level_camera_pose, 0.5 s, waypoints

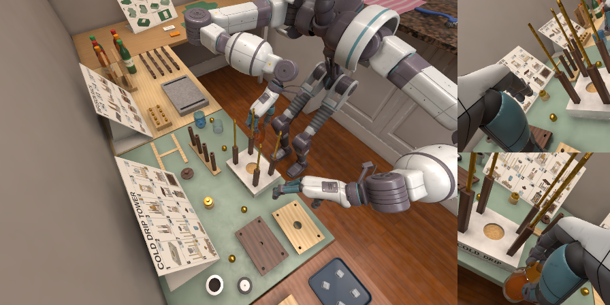R 111 724 651, -1 100 0, -86 -1 -51, 29, tips 22 31 153, 34 80 155, 9 81 154. L 199 682 289, -34 94 7, 92 34 -20, 119, tips 22 14 152, 30 -130 154, 6 -130 154. Base. Camera 861, -3 82 58, 100 4 0
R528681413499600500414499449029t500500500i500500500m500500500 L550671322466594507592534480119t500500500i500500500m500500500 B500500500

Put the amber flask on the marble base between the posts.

R539675392500600500414500449015t502520495i498489496m500492497 L550670322466594506592534480119
